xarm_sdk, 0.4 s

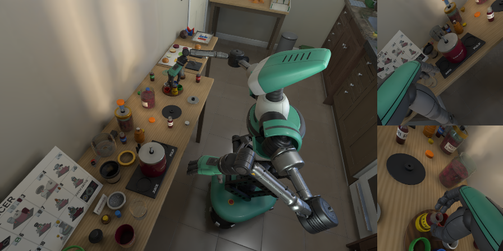R 600 -380 91, 0 0 -100, 64 77 0, 31, tips 15 24 124, 23 70 125, 6 70 125, -10 40 63, -22 40 55. L 346 392 280, 0 0 -100, -94 34 0, 96, tips 15 12 123, 21 -106 124, 4 -106 125, -13 -107 122, -28 -104 102. Base. Camera 401 794 996, 4 -66 -75, -99 -13 6
right.set_servo_cartesian([599.6, -379.8, 91.4, -180.0, -0.2, 140.3])
right.set_gripper_position(274)
right.move_thumb(14.6, 24.1, 124.2)
right.move_index(23.4, 70.0, 125.3)
right.move_middle(6.3, 70.2, 125.4)
right.move_ring(-9.9, 40.4, 63.1)
right.move_little(-21.9, 39.9, 55.5)
left.set_servo_cartesian([345.6, 392.0, 279.8, -179.9, 0.0, -109.6])
left.set_gripper_position(850)
left.move_thumb(15.1, 12.0, 123.1)
left.move_index(21.1, -105.7, 124.2)
left.move_middle(4.0, -106.3, 125.3)
left.move_ring(-12.5, -106.9, 121.6)
left.move_little(-28.1, -104.4, 102.2)
base.move(0.0, 0.0, 0.0)

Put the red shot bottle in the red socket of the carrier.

right.set_servo_cartesian([580.8, -402.9, 129.1, -180.1, -0.2, 138.0])
right.set_gripper_position(352)
right.move_thumb(14.6, 19.1, 124.2)
right.move_index(23.4, 74.1, 125.2)
right.move_middle(6.3, 74.2, 125.4)
right.move_ring(-9.9, 40.7, 65.7)
right.move_little(-21.8, 39.7, 59.0)
left.set_servo_cartesian([345.6, 392.1, 279.8, -179.9, 0.0, -109.6])
